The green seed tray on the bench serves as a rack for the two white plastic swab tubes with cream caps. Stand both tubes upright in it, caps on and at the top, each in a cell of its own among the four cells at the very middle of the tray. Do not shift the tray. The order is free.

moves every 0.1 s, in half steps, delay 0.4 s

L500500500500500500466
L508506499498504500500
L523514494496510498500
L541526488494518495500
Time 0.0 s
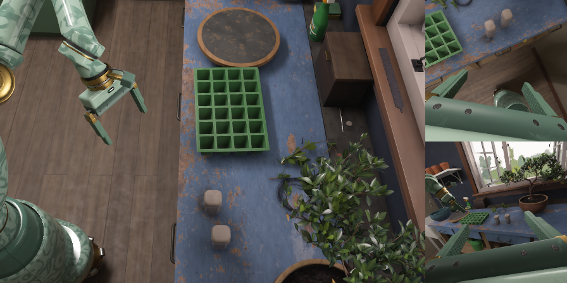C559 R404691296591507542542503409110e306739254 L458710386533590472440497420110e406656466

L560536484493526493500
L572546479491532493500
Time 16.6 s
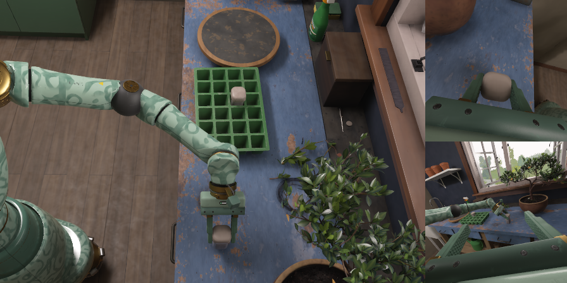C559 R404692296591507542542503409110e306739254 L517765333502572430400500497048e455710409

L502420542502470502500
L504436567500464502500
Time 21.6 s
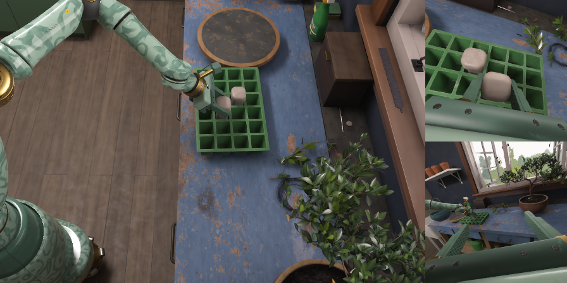C559 R404691296591507542542503409110e306739254 L522758437570572502504500400048e428680461

L498510502
L498510502
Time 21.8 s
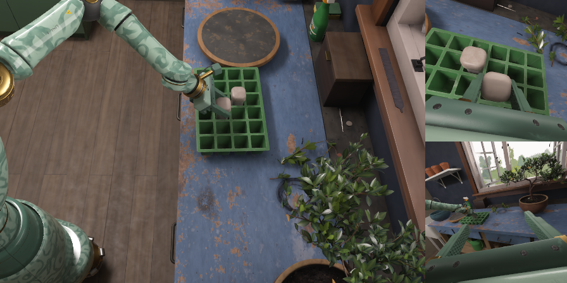C559 R404691296591507542542503409110e306739254 L522759437569572502504500400048e428680461

L500510500
L500510500
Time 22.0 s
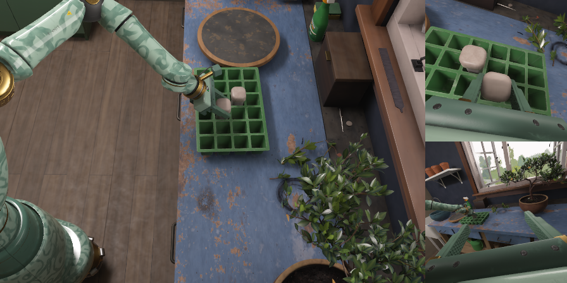C559 R404691296591507542542503409110e306739254 L522761436569572502504500400048e429681460

L500510500
L500498500
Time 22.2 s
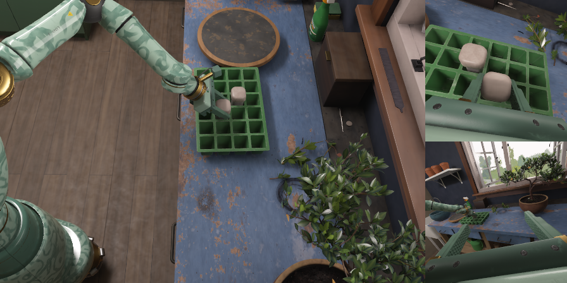C559 R404691296591507542542503409110e306739254 L522762437569572502504500400048e429681460

L500498500
hold
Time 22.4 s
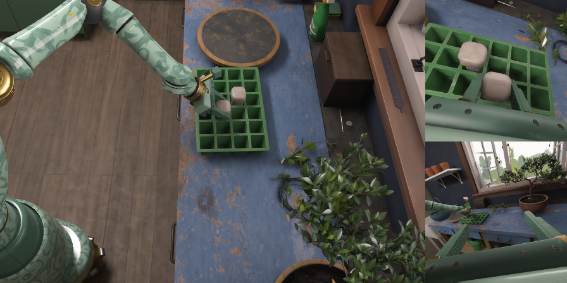C559 R404691296591507542542503409110e306739254 L522763437569572502504500400048e429681460

hold
hold
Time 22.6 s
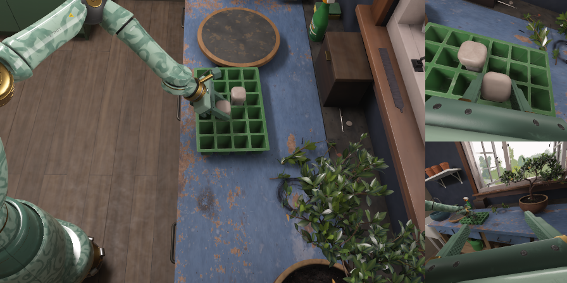C559 R404691296591507542542503409110e306738254 L522763437570572502504500400048e430682460

hold
L498500500500500500528
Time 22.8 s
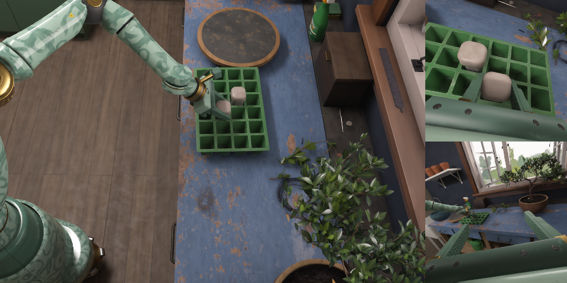C559 R404692296591507542542503409110e306739254 L522763437569572502504500400048e430682460

hold
hold
hold
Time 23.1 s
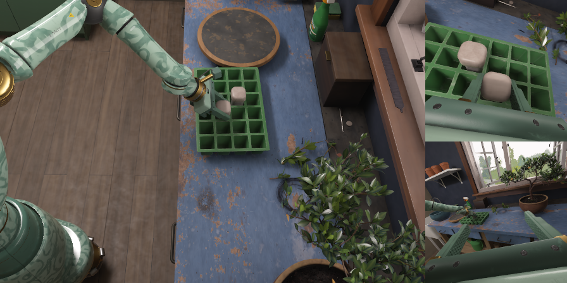C559 R404691296591507542542503409110e306739254 L522763437569572502504500400048e430682460

hold
L496486502
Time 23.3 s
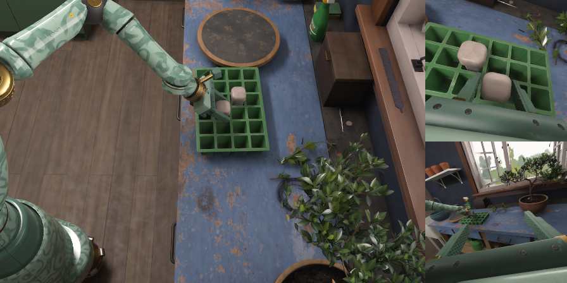C559 R404691296591507542542503409110e306739254 L522763436569572502504500400074e430682460

L488468501
L478446500
L468426499
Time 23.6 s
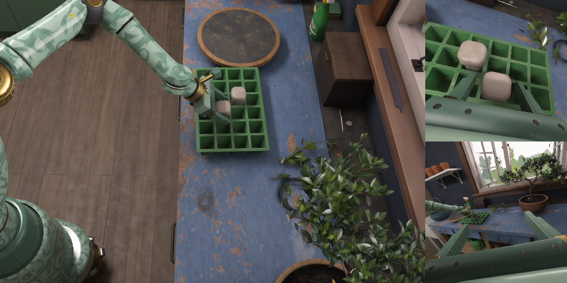C559 R404691296591507542542503409110e306739254 L522763437569572502504500400076e430682460

L458412498
L450410497
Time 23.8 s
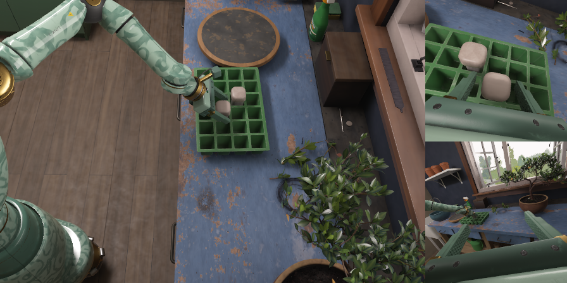C559 R404692296591507542542503409110e306739254 L522761437569572502504500400076e429681460

L448420497500502500500
L454434498
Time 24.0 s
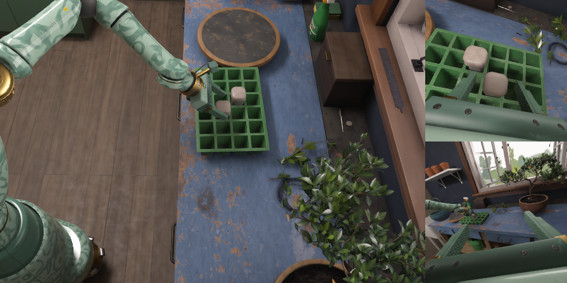C559 R404691296591507542542503409110e306739254 L519755437570572503504500400076e426678462

L464452499
L474466499
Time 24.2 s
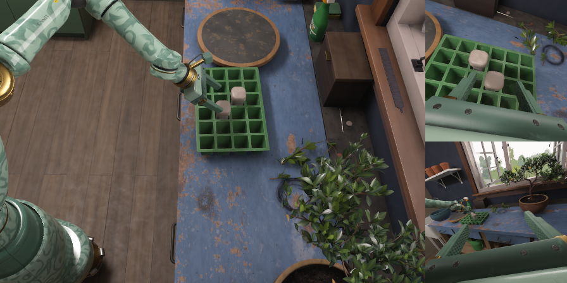C559 R404691296591507542542503409110e306739254 L515745436570572503504500400076e420673465

L486480499
hold
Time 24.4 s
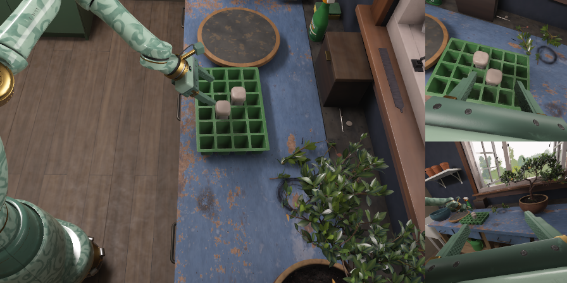C559 R404691296591507542542503409110e306739254 L509737436570571502504500400076e414668467

hold
hold
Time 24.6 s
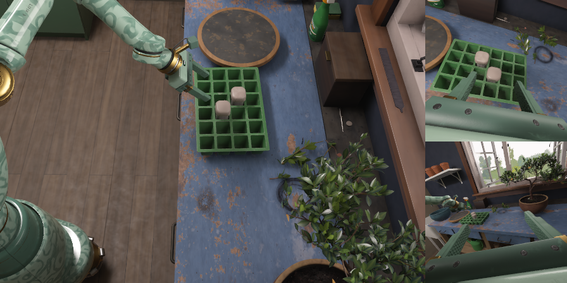C559 R404691296591507542542503409110e306739254 L506732436570571502503500400076e410665468

hold
hold
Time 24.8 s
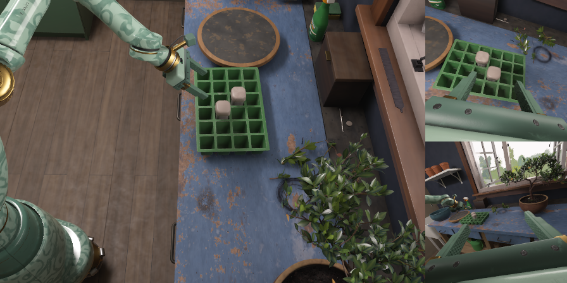C559 R404691296591507542542503409110e306739254 L505731436570572502503500400076e408663468

hold
hold
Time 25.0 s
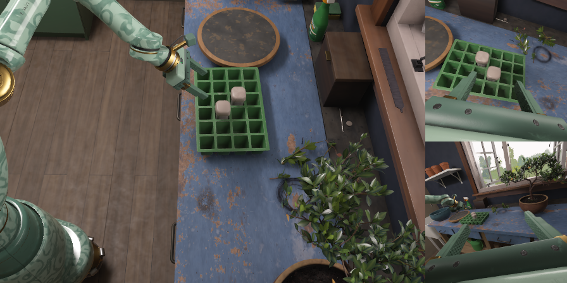C559 R404691296591507542542503409110e306739254 L505731436570572502503500400076e408663468

hold
hold
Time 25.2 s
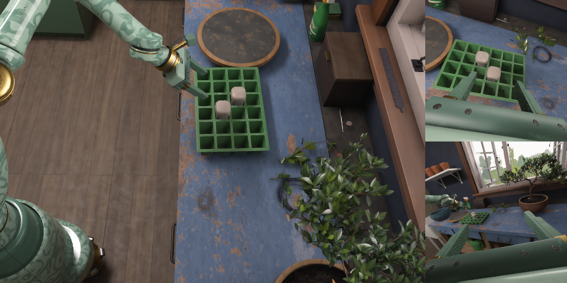C559 R404691296591507542542503409110e306739254 L505731436570572502503500400076e408663468

hold
hold
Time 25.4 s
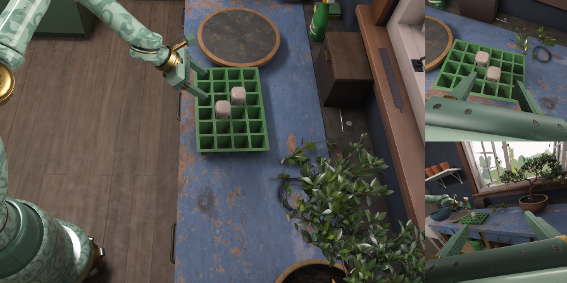C559 R404691296591507542542503409110e306739254 L505731436570572502503500400076e408663468

hold
hold
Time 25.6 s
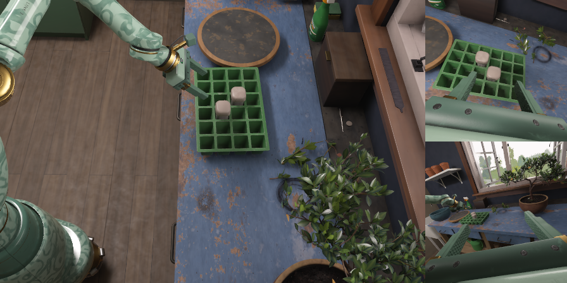C559 R404691296591507542542503409110e306739254 L505731436570572502503500400076e408663468

done
